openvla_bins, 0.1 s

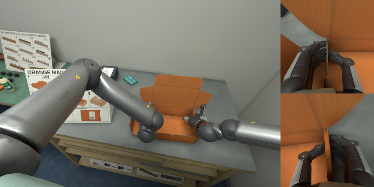R 286 137 763, 8 -5 100, 99 15 -7, 5, tips 0 -8 141, 23 14 146, 0 15 146, -23 16 145. L 53 104 778, 11 -23 97, 98 17 -8, 0, tips 0 7 144, 23 -9 146, 0 -8 146, -23 -6 147. Base. Camera 685, 0 -69 -73

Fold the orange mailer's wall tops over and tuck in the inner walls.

128 126 127 127 127 128 0 128 128 128 128 128 128 128 128 128 128 128 128 128 128 128 128 128 128 0 128 128 128 128 128 128 128 128 128 128 128 128 128 128 128
